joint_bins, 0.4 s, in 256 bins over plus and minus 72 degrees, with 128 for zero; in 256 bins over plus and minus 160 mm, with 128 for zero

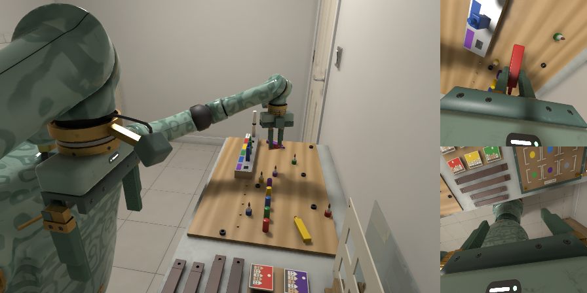R joints 157 39 -87 106 -96 141 -158, 377 -164 341, 0 0 -100, 0 -100 0, 110. L joints 106 63 -61 58 137 -146 -20, 560 563 142, 3 -7 -100, 95 31 1, 21. Torso joints 161. Base. Camera 572 -403 590, -20 88 -43, 98 22 -1

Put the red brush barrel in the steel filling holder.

128 128 128 128 128 128 128 255 131 136 133 116 134 134 132 43 128 128 128 128
